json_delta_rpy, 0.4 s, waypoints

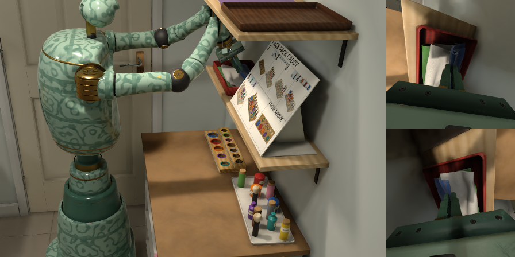R 650 -63 1231, 51 1 -86, -86 2 -51, 4. L 650 107 1236, 51 1 -86, 86 -2 51, 5. Base. Camera 154 -1751 1896, 16 86 -48, 99 -16 4

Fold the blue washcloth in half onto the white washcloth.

{"right": {"position": {"x": -8.1, "y": 0.4, "z": -12.3}, "rotation": {"roll": 0.4, "pitch": 6.0, "yaw": 0.0}, "grip": 0.01}, "left": {"position": {"x": -8.9, "y": -0.1, "z": -11.1}, "rotation": {"roll": 0.2, "pitch": 5.4, "yaw": 0.4}, "grip": 0.04}, "base": {"forward": -0.3, "left": 0.2, "turn_left": 0.0}}
